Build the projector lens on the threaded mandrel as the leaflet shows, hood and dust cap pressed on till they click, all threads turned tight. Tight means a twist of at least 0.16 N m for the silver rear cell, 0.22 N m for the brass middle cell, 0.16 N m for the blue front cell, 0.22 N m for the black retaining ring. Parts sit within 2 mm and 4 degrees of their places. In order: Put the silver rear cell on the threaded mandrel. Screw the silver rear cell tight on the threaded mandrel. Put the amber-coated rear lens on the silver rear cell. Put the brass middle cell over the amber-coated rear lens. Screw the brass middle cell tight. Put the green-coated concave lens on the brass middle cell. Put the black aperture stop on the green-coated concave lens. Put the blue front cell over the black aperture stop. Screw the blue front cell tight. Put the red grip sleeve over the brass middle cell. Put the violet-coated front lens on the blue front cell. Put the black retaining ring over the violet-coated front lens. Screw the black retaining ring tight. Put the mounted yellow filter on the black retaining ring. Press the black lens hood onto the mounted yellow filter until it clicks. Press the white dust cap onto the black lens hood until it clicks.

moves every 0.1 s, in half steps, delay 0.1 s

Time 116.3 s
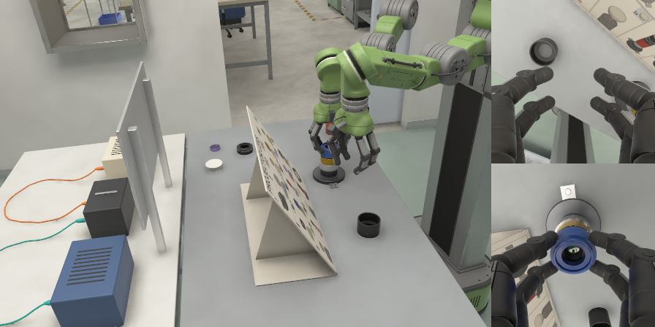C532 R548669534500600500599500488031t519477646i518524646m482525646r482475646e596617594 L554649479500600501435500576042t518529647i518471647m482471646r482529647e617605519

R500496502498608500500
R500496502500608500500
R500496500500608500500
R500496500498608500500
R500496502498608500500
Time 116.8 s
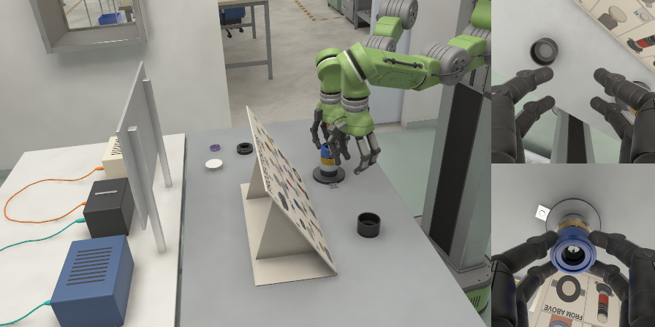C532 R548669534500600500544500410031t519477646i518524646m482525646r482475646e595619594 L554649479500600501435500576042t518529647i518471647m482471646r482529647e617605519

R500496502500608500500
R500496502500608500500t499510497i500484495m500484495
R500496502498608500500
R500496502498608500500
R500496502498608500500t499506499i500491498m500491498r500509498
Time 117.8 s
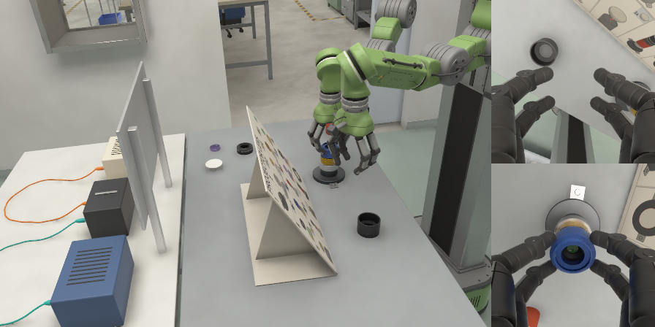C532 R548669533500600500403500476035t519475647i518526646m482527646r482473647e595621594 L554649479500600501435500576042t518529647i518471647m482471646r482529647e617605519

Rt500493500i500506500m500506500r500494500
Rt500492499m500505500r500494500
R502498502500496500500t499495500i500504500r500497500
R502498502500462500500r500499500
R502500502500420502500
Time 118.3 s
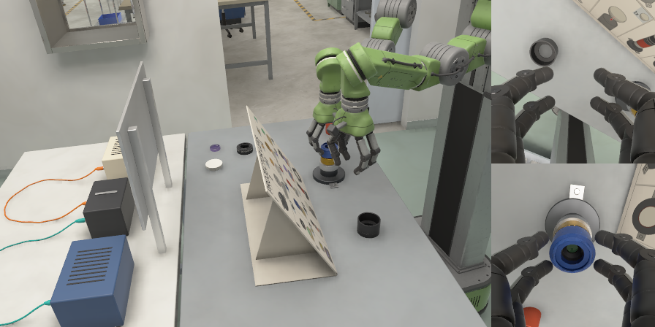C532 R548668533500600500403500475049t519467646i518532646m482532646r482467647e595621594 L554649479500600501435500576042t518529647i518471647m482471646r482529647e617605519

R503500505500394500500
R503500505500388500500
R501500504500386500500
R502500502500386500500
R502498502500386500500
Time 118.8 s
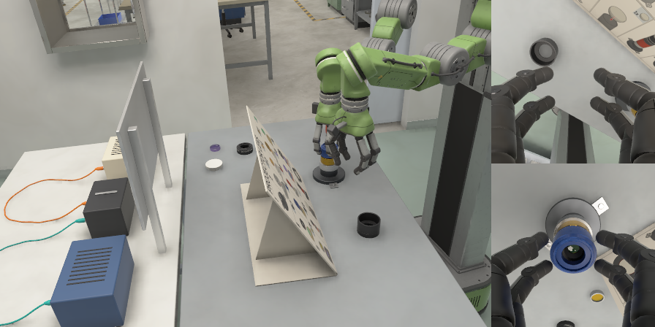C532 R548669534500600500459500409050t518467647i518532646m482533646r482467647e595620594 L554649479500600501435500576042t518529647i518471647m482471646r482529647e617605519

R502498502500386500500
R502498502500386502500
R502498502500386502500
R504498503500386500500
R503498505502388500500
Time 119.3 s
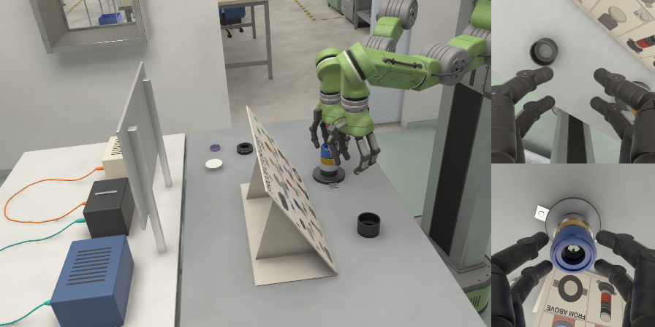C532 R548669533500600499559500419050t518467647i518532646m482533646r482467647e595619594 L554649479500600501435500576042t518529647i518471647m482471646r482529647e617605519

R501498504500388502500
R502498502500386502500
R502498502500386500500
R502498502500386500500
R502498502500386500500
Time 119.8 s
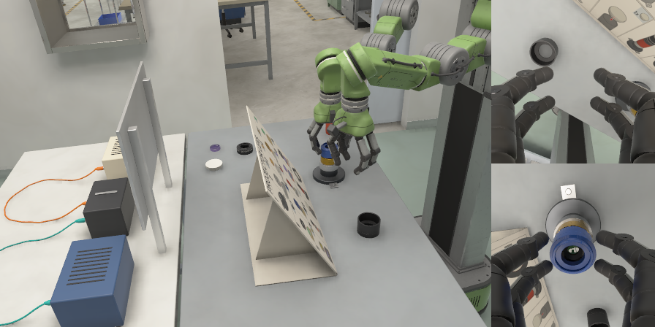C532 R548669534500600500600500510050t518467647i518532646m482533646r482467647e596617594 L554649479500600501435500576042t518529647i518471647m482471646r482529647e617605519

R502498502500386502500
R502498502500388502500
R502498502500388500500
R502498502500386500500
R501498504500386502500
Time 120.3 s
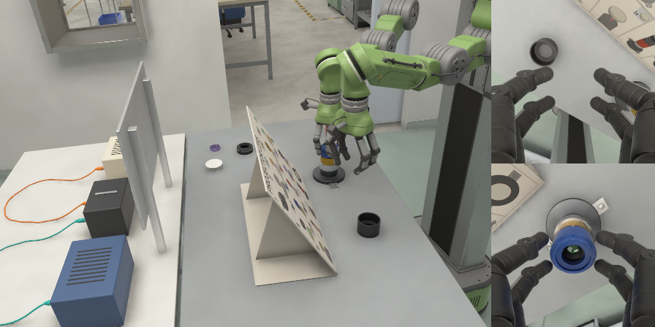C532 R548669533500600500541500591050t518467647i518532646m482533646r482467647e596614595 L554649479500600501435500576042t518529647i518471647m482471646r482529647e617605519

R501498504500388502500
R502498502500388500500
R502498502500386500500
R502498502500386500500t500502500i500499500m500499500r500502500
R501498504500386500500t500505500i500495500m500495500r500505500
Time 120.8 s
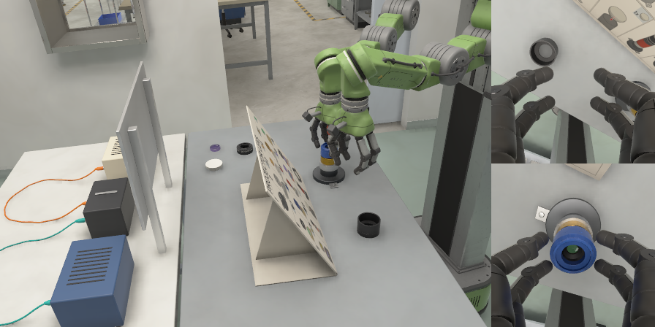C532 R548669534500600500442500581050t518467647i518532646m482533646r482467647e596611595 L554649479500600501435500576042t518529647i518471647m482471646r482529647e617605519

R502498502500388500500t500505500r500505500
R502498502500414500500t500505500i500495500m500495500r500505500
R502498502500446502500t500505500i500495500m500495500r500505500
R501500504500474500500t500505500i500495500m500495500r500505500
Rt500501500i500495500m500499500r500501500
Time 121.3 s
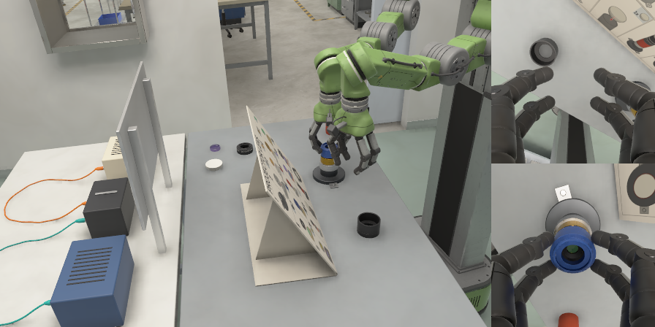C532 R548669534500600500401500511037t518473647i518527646m482527647r482473647e596608595 L554649479500600501435500576042t518529647i518471647m482471646r482529647e617605519

Rt500504499i500494499m500495499r500506499
Rt500508497i500489496m500489496r500512496
R502498502500502500500t500513496i500484495m500483495r500518494
R502498502500536500500t500510497i500486496m500487496r500515495e500496500 Le498502498
R502498502498578502500
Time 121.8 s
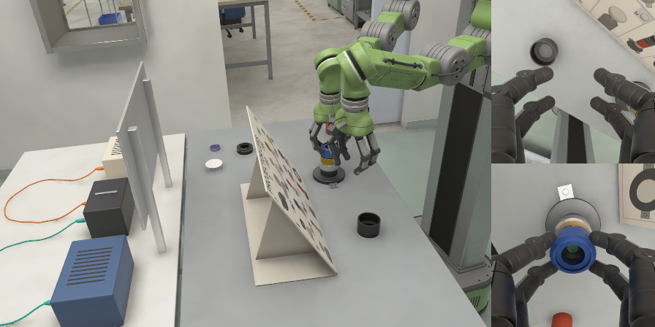C532 R548669534500600500401500511033t519476646i518525646m482524646r482475646e596608595 L554649479500600501435500576042t518529647i518471647m482471646r482529647e617605519

R502498502498602502500t500510497i500485496m500486496r500515496
R502498502500608500500t500511497i500484495m500485496r500516495
R502498502500608498500
R502498502500608500500
R502498502500608500500
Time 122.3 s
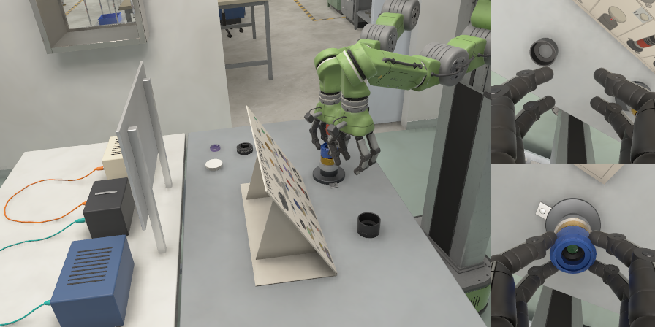C532 R548669534500600500450500586032t519476646i518525646m482524646r482475646e596610595 L554649479500600501435500576042t518529647i518471647m482471646r482529647e617605519

R502498502500608500500
R501498504498608500500
R502498502500608500500
R502498502500608500500
R502498502500608500500
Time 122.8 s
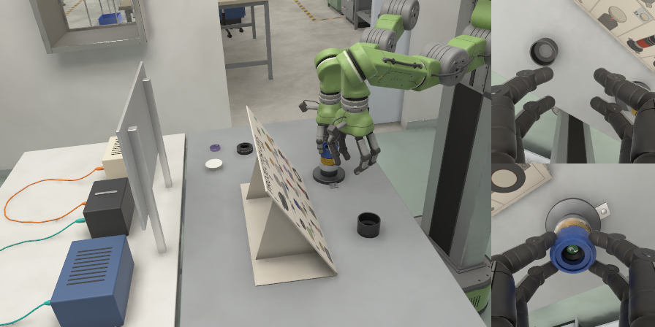C532 R548669534500600500545500589032t519476646i518524646m482524646r482475646e596613595 L554649479500600501435500576042t518529647i518471647m482471646r482529647e617605519

R502498502500608500500
R502496502500608500500
R502496502500608500500
R502498502500608500500
R502498502498608500500
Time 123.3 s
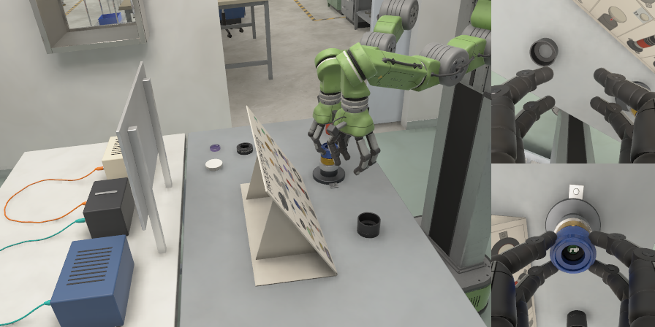C532 R548669534500600500599500511032t519476646i518524646m482524646r482475646e596616594 L554649479500600501435500576042t518529647i518471647m482471646r482529647e617605519

R502496502498608500500
R502496502500608500500
R502498502500608500500
R502496502500608500500
R501496504500608500500
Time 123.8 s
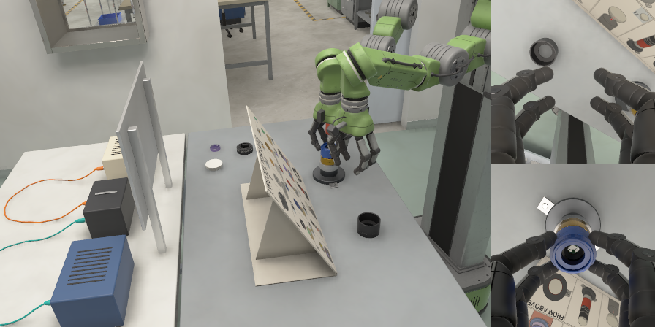C532 R548669534500600500563500423032t519476646i518524646m482524646r482475646e596618594 L554649479500600501435500576042t518529647i518471647m482471646r482529647e617605519

R501498504500608500500
R502496502500608500500
R502496502498608500500
R501496504498608500500
R501496504500608500500
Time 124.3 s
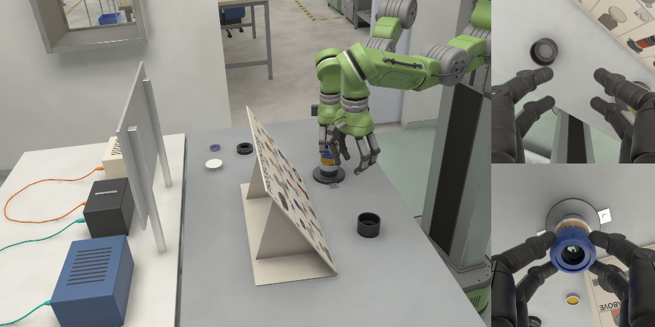C532 R548669534500600500470500405032t519476646i518524646m482524646r482475646e595620594 L554649479500600501435500576042t518529647i518471647m482471646r482529647e617605519

R502496502500608500500t499509497i501486496m501487496r501514496
R502496502500608500500t500504499i500494499m500494499r500506499
R502496502500604500500t500499500i500501500m500501500r500499500
R502496502500572500500t500499500i500501500m500501500
R502498502500532500500t500499500i500502500m500502500r500499500
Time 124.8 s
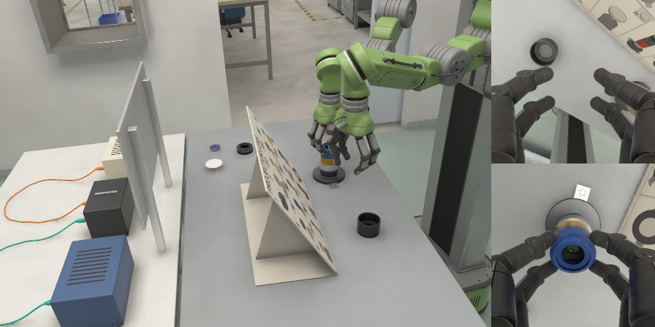C532 R548669534500600500405500470035t519474647i518526647m482526647r482474647e595621594 L554649479500600501435500576042t518529647i518471647m482471646r482529647e617605519

Rt500498500i500502500m500502500r500498500
Rt500496500i500504500m500504500r500496500
Rt500493500i500505500m500505500r500493500
Rt500495500i500505500r500495500
R501498504500484502500m500503500
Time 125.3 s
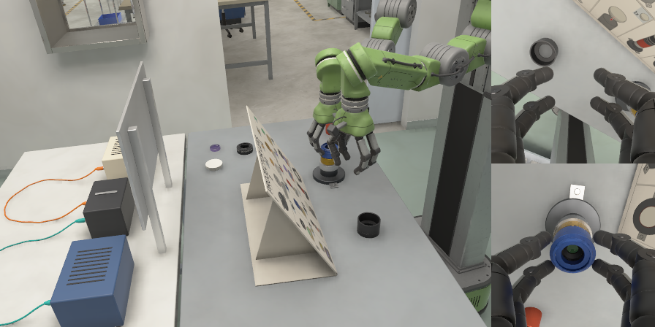C532 R548669533500600500403500477046t519468647i518530647m482531647r482469647e595621593 L554649479500600501435500576042t518529647i518471647m482471646r482529647e617605519

R501498504500442502500
R503500505500404500500
R504500503500386500500
R502500502500382500500
R502500502500382500500
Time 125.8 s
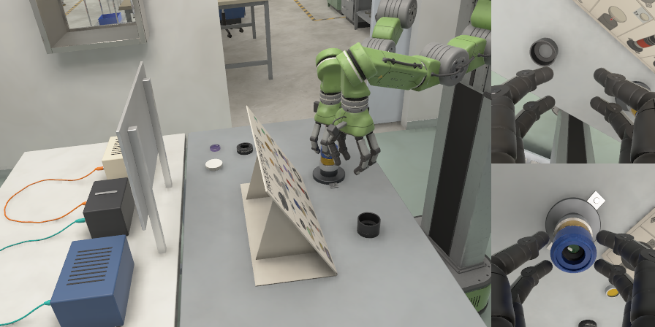C532 R548669534499600500441499419049t519467647i518533647m482533647r482467647e595621594 L554649479500600501435500576042t518529647i518471647m482471646r482529647e617605519

R502498502500382500500
R502498502500382500500
R501498504500384500500
R501498504500382500500
R502498502500382502500
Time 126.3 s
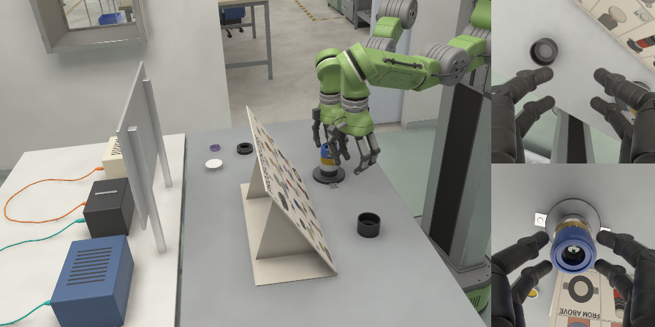C532 R548669534500600499544499410049t519467647i518533647m482533647r482467647e595620594 L554649479500600501435500576042t518529647i518471647m482471646r482529647e617605519

R502498502500382502500
R502498502502384500500
R502498502502384500500
R502498502500382502500
R502498502500382502500
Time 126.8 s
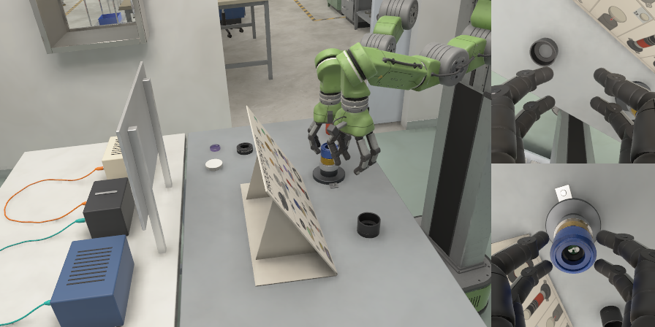C532 R548669534500600500600500496049t519467647i518533647m482533647r482467647e595617594 L554649479500600501435500576042t518529647i518471647m482471646r482529647e617605519

R501498504500382500500
R501498504500384500500
R502500502500384500500t499504500i500496500m500496500r500504500
R502498502500382500500t499505500i500495500m500495500r500505500
R502498502500392500500t500505500i500495500m500495500r500505500
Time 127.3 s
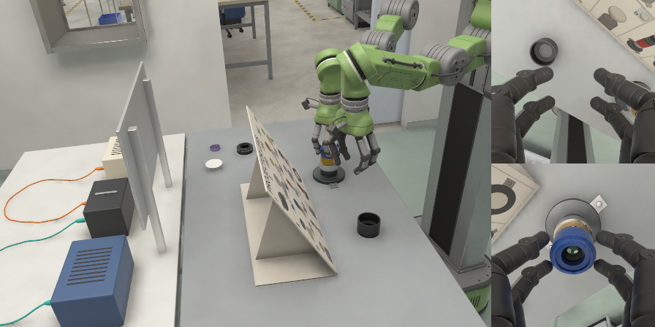C532 R548669534500600500550500587046t518469647i518531647m482531647r482469647e596615595 L554649479500600501435500576042t518529647i518471647m482471646r482529647e617605519

R502498502500424502500t500505500i500495500m500495500r500505500
R502498502500458502500t500505500i500495500m500495500r500505500
R503498505500482500500t500505500i500495500m500495500r500505500
Rt500502499i500498499m500498499r500503499
Rt500506498i500492498m500492498r500509498
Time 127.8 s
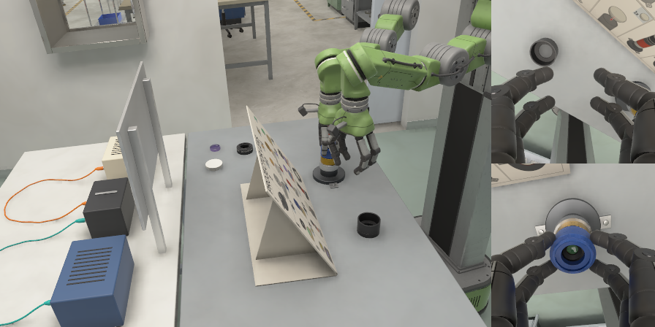C532 R548669534500600500502500600035t519474647i518526647m482526647r482473647e596613595 L554649479500600501435500576042t518529647i518471647m482471646r482529647e617605519

R502498502t500511496i500486495m500486495r500516495
R502498502500514500500i500486496
R502498502498554500500i500486496m500486496
R502496502498590500500
R501496504500606500500t500511497i500485496m500485496r500516495
R502498502500608500500i500484495m500484495
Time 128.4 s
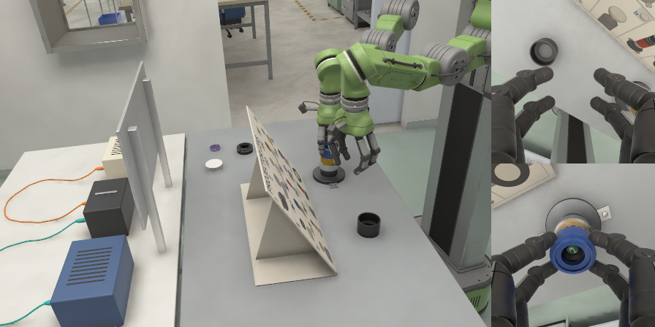C532 R548669534500600499537501593033t519476646i518525646m482524646r482475646e596615595 L554649479500600501435500576042t518529647i518471647m482471646r482529647e617605519

R502498502500608500500
R502496502500608500500
R502496502500610500500
R502496502500610500500
R501496504498608500500
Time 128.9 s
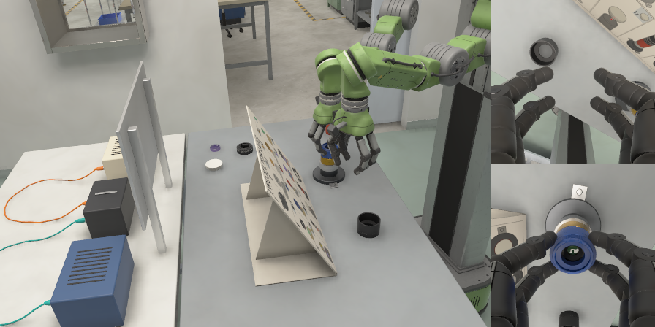C532 R548669534500600500598500519032t519476646i518524646m482524646r482475646e596617594 L554649479500600501435500576042t518529647i518471647m482471646r482529647e617605519

R501496504498608500500
R501496504500608500500
R502496502500608500500
R502496502498608500500
R501496504498600500500
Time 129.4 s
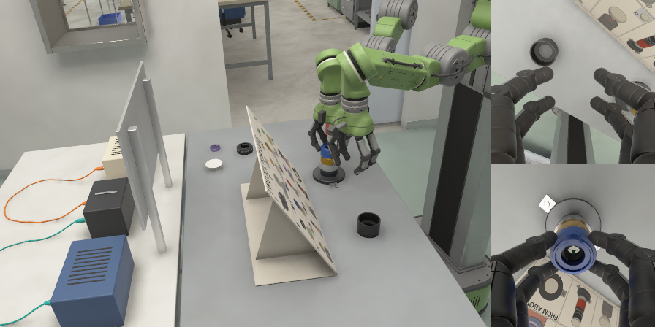C532 R548669534499600500569500428032t519476646i518524646m482524646r482475646e596619594 L554649479500600501435500576042t518529647i518471647m482471646r482529647e617605519

R501496504500574500500
R502496502500550500500
R502496502500540500500
R501496504498538500500
R501496504498538500500
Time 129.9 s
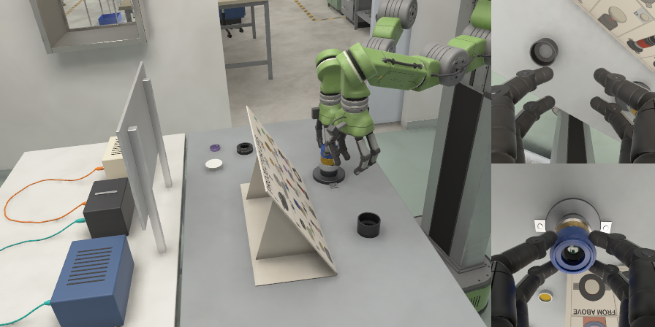C532 R548669534500600500512500401032t519476646i518524646m482524646r482475646e595620594 L554649479500600501435500576042t518529647i518471647m482471646r482529647e617605519

R501496504500538500500
R501496504500536500500
R501496504500536500500
R501496504500538500500
R502496502500538500500
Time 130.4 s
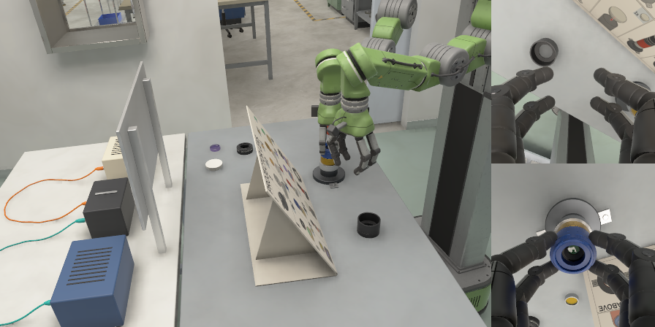C532 R548669534500600500478500403032t519476646i518524646m482524646r482476646e595621594 L554649479500600501435500576042t518529647i518471647m482471646r482529647e617605519

R502496502498538500500
R501496504498538500500
R501496504500538500500
R502496502500536500500
R502496502500526502500
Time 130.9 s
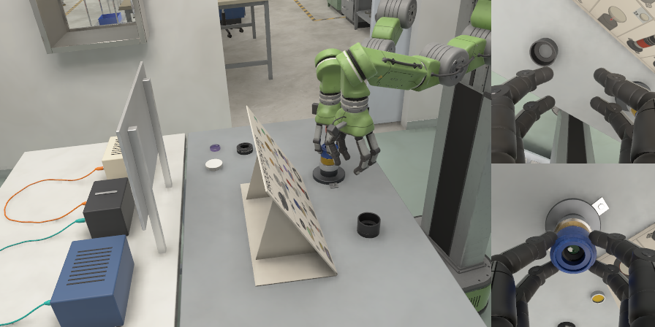C532 R548669534500600500446500416032t519476646i518524646m482524646r482476646e595621594 L554649479500600501435500576042t518529647i518471647m482471646r482529647e617605519

R501496504500518502500
R501496504500514500500t499511496i501485495m501484495r501515495
R502496502500514500500
R502498502500500500500i501485495m501484495r501514495
Ri501485495m501484495r501514495
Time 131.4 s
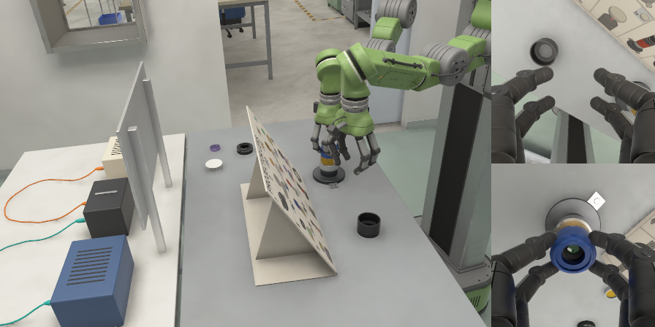C532 R548669534500600500433500426032t519475646i518524646m482524646r482476646e595621594 L554649479500600501435500576042t518529647i518471647m482471646r482529647e617605519

Ri501485495m501484495r501515495
Ri501485495m501484495r501515495
Ri501485495m501484495r501515495
Rt500510497i501487496m501487496r501513496
Rt500504499i500495499m500494499r500505499
R501496504t500499500i500501500m500501500r500499500
Rt500499500i500501500r500499500
R502496502t500498500i500501500m500501500r500498500
R502492502t500498500i500501500m500502500r500498500
R502488502t500496500i500504500m500505500r500495500
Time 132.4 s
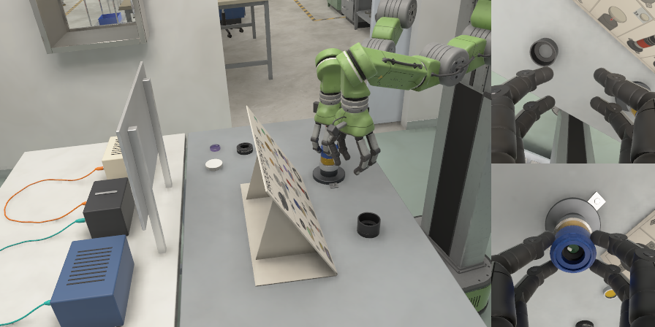C532 R548669534500600500435500424037t519473646i518526646m482526647r482474646e595621594 L554649479500600501435500576042t518529647i518471647m482471646r482529647e617605519

R503476505t500492500i500509500m500509500r500491500
R503464507t500499500i500502500m500502500r500498500
R509456536497496504500t500496500i500505500m500505500r500495500
R516456575493492507500t500494500i500506500m500506500r500494500
R524476607493490509500
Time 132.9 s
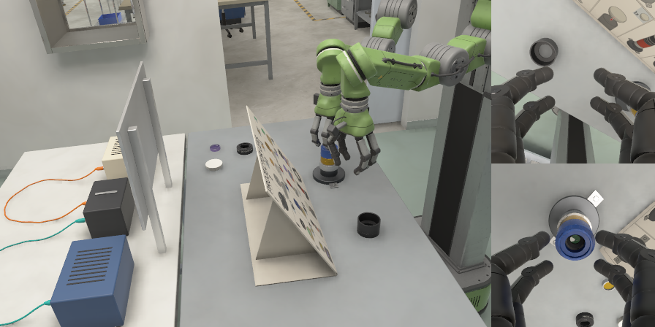C532 R549662536498600499435498424047t519468647i518532646m482532647r482468647e596621595 L554649479500600501435500576042t518529647i518471647m482471646r482529647e617605519

R526498619495488507500
R525514623497488506500
R526522619499490504500
R526528617502490500500
R526530617505488497500
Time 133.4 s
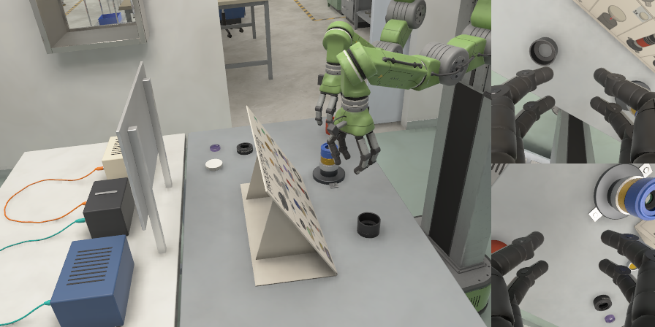C532 R555661566492599492444489418060t519462646i518538646m482538647r482462646e610632619 L554649480500600501435500576042t518529647i518471647m482471646r482529647e617605519

R528532616509488495500
R531532614511490494500
R527528601509490491500
R523524583507492493500
R517518559507494495500
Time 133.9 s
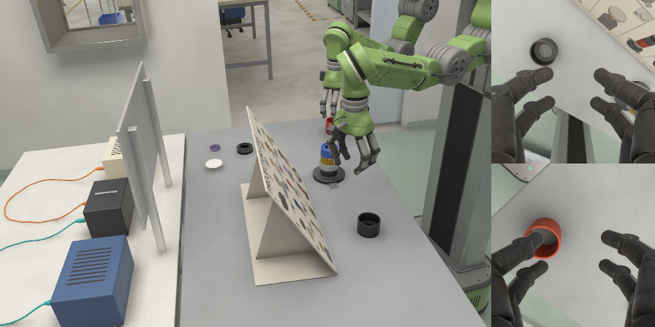C532 R562668595497600496452495412060t519462646i518538646m482538647r482462646e624635635 L554649479500600501435500576042t518529647i518471647m482471646r482529647e617605519

R512514540507496495500
R507508521
hold
hold
hold
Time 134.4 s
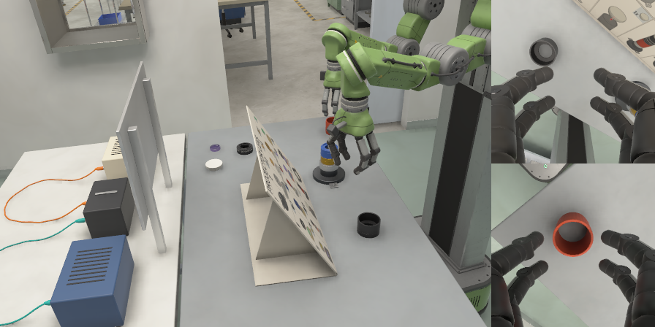C532 R564672604500600499455499411060t519462646i518538646m482538647r482462646e629635638 L554649479500600501435500576042t518529647i518471647m482471646r482529647e617605519

hold
hold
R502500500
hold
R502500500
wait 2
R500522502
R499544504e506514503
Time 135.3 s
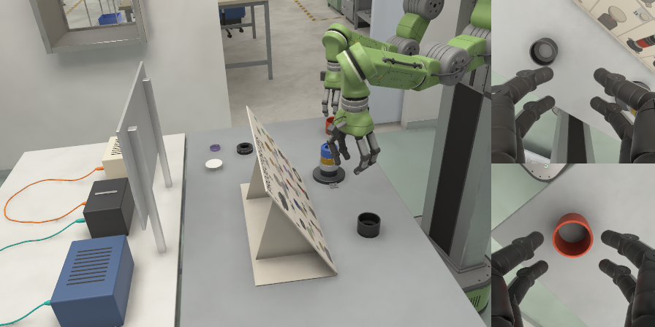C532 R564672604500600500455500411060t519462646i518538646m482538647r482462646e629635638 L554649479500600501435500576042t518529647i518471647m482471646r482529647e617605519

R499550504
R502542502t500503500i500497500m500497500r500503500
R502528502t500505500i500495500m500495500r500505500
R502516502
R500508502t500505500i500495500m500495500r500505500
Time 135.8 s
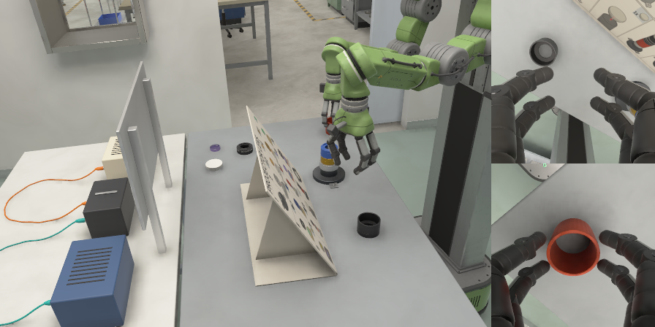C532 R564683604500600500455500411054t519465647i518535646m482535647r482465647e630638639 L554649479500600501435500576042t518529647i518471647m482471646r482529647e617605519

R502504500t500505500i500495500m500495500r500505500
Rt500505500i500495500m500495500r500505500
Rt500502500i500495500m500495500r500505500
Ri500497499m500497499r500503499
Rt500506498i500492498m500492498r500508498
Rt500510498i500487497m500487497r500513497
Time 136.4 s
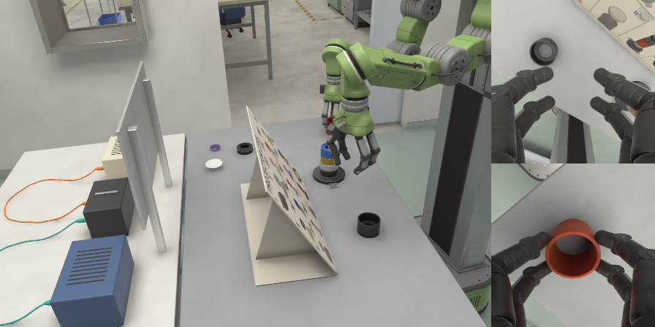C532 R564684604500600500455500411045t519469647i518531647m482531647r482469647e631639639 L554649479500600501435500576042t518529647i518471647m482471646r482529647e617605519

Ri500487497m500486497r500514497
Ri500487497
hold
R500498502
R500488502
R500474498
R500458486
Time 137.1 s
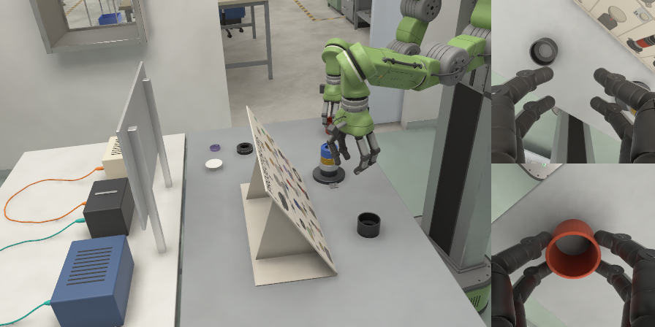C532 R564683604500600500455500411043t519471647i518530646m482530646r482470646e630639639 L554649479500600501435500576042t518529647i518471647m482471646r482529647e617605519

R497444469
R491434444
R484428421
R480430406500498500500
R477434399
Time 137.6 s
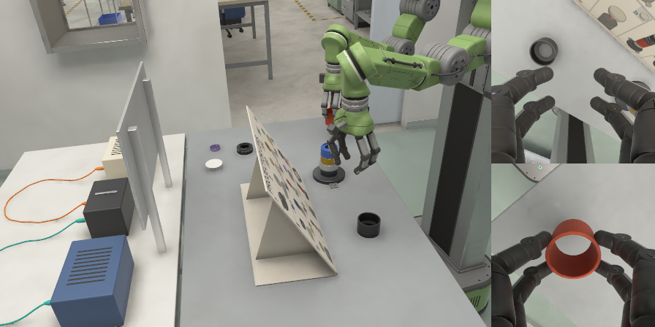C532 R561668593500600500455500411043t519471647i518530646m482530646r482470646e622633633 L554649480500600500435500576042t518529647i518471647m482471646r482529647e617605519

R478440397
R478448397
R474458393
R473466390
R473476386498498502500
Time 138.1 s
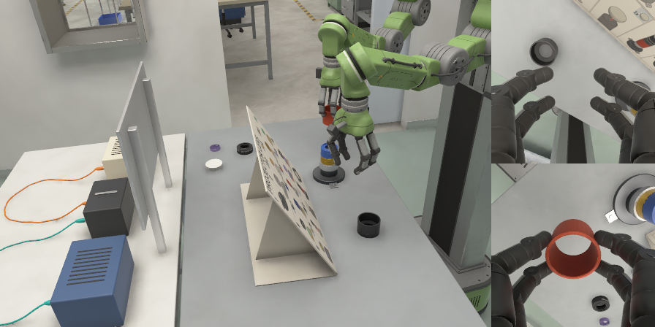C532 R555654565500600501455501411043t519471647i518530646m482530646r482470646e606619615 L554649479500600500435500576042t518529647i518471647m482471646r482529647e617605519

R475486389
R481496404
R486504425
R491510452
R494512475498500502500
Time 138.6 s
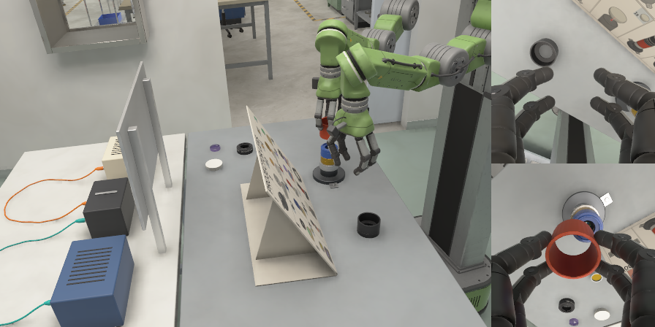C532 R549652537500600502456501410043t519471647i518530646m482530646r482470646e595614594 L553650479500600501435500576042t518529647i518471647m482471646r482529647e617605519

R499508492
R500502500
hold
R502500502498500500500
hold
